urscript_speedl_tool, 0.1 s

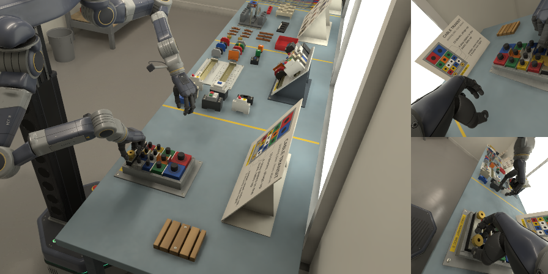R -224 875 965, 0 100 0, 52 0 85, 30, tips 13 23 124, 24 69 125, 0 67 124, -9 40 60, -22 40 52. L -50 829 1184, -1 100 -1, -65 0 76, 36, tips 14 -22 124, 24 -72 126, 6 -72 126, -10 -40 66, -21 -39 59. Base. Camera 960, 3 63 77, 100 -5 0

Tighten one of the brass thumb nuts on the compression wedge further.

speedl(in_tool([-0.003, -0.001, 0.003, 0.00, 0.00, -0.65]), a=5) # right
rq_move(175) # right
set_thumb([0.000, 0.000, 0.000]) # right
set_index([0.000, 0.000, 0.000]) # right
set_middle([0.000, 0.000, 0.000]) # right
set_ring([0.000, 0.000, 0.000]) # right
set_little([0.000, 0.000, 0.000]) # right
speedl(in_tool([0.000, 0.000, 0.000, 0.00, 0.00, 0.00]), a=5) # left
rq_move(159) # left
set_thumb([0.000, 0.000, 0.000]) # left
set_index([0.000, 0.000, 0.000]) # left
set_middle([0.000, 0.000, 0.000]) # left
set_ring([0.000, 0.000, 0.000]) # left
set_little([0.000, 0.000, 0.000]) # left
set_base([0.000, 0.000, 0.00])
